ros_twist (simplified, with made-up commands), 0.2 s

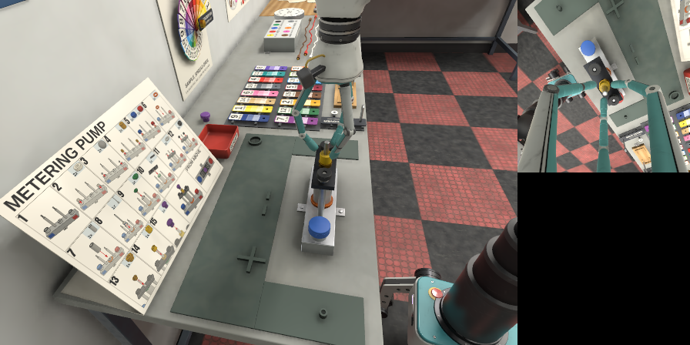R 467 101 188, 0 0 -100, 62 -79 0, 34, tips 0 -23 199, 20 12 199, -20 12 199. Base. Camera 398 582 550, 31 -68 -66, -93 -36 -7

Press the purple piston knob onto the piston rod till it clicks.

twist: {linear: {x: -0.003, y: 0.000, z: 0.001}, angular: {x: 0.00, y: 0.00, z: 0.00}}
gripper: {position: 0.034}
thumb: {thumb_x: 0.000, thumb_y: 0.000, thumb_z: 0.000}
index: {index_x: 0.000, index_y: 0.000, index_z: 0.000}
middle: {middle_x: 0.000, middle_y: 0.000, middle_z: 0.000}
cmd_vel: {linear: {x: 0.040, y: 0.000}, angular: {z: 0.00}}
